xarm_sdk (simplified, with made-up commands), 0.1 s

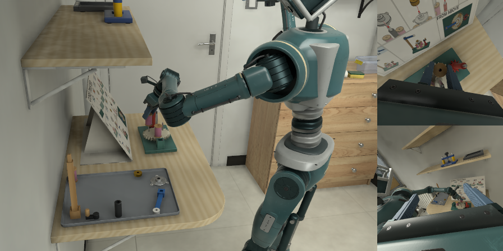R 355 -270 572, 27 96 -7, 95 -28 -12, 110. L 585 149 116, 50 1 -87, 2 -100 0, 30. Base. Camera -305 1224 729, 49 -76 -43, -83 -56 4
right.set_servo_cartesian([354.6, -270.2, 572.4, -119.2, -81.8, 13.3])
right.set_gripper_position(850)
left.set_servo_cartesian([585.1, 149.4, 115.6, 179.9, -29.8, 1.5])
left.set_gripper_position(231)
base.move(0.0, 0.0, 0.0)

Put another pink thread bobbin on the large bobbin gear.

right.set_servo_cartesian([354.5, -270.3, 572.7, -119.0, -81.8, 13.1])
left.set_servo_cartesian([584.4, 148.7, 93.6, 179.9, -29.8, 1.5])
left.set_gripper_position(3)
base.move(-0.3, 0.0, 0.0)
